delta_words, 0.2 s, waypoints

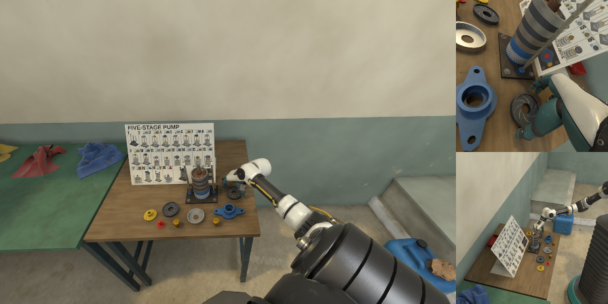R 26 726 563, 0 100 0, -83 0 55, 85, tips 15 -3 125, 24 97 125, 6 96 125, -10 40 65, -21 39 59. Base. Head -42 41. Camera 756, 0 65 76, 100 0 0

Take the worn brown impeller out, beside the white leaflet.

R right 1 up 9 open 1t500499500i500500500m500501500r500500500l500500501 B500500500
